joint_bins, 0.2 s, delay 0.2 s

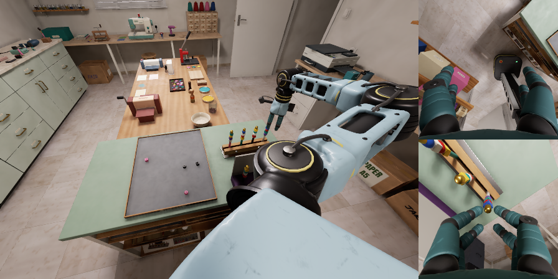R joints 75 123 -90 88 -83 79 -135, 168 -681 159, -3 -1 -100, 16 -99 0, 18, tips 18 -17 131, 19 17 131, -19 17 131, -19 -17 131. L joints 123 70 -96 109 -71 110 -49, 402 318 359, 0 0 -100, 0 -100 0, 112, tips 19 66 131, 19 -66 131, -19 -66 131, -19 66 131. Torso joints 737. Base. Head -54 46. Camera 98 -67 618, 40 -57 -72, -81 -58 0

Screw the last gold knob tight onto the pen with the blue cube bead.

128 128 128 128 128 128 128 33 128 130 128 128 126 128 128 126 128 128 129 128 128 128 128 128 128 128 128 255 128 128 128 128 128 128 128 128 128 128 128 128 128 128 128 128 128 128
